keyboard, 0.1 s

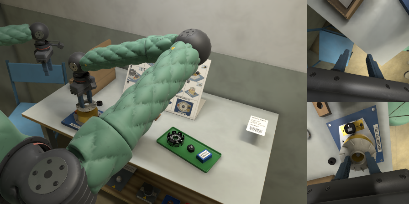R -296 712 952, 0 100 0, -53 0 -85, 38. L -527 667 1163, 0 100 0, 1 0 -100, 44. Base. Camera 818, 1 59 81, 100 -2 0

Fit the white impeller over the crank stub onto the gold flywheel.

R> f4 x10
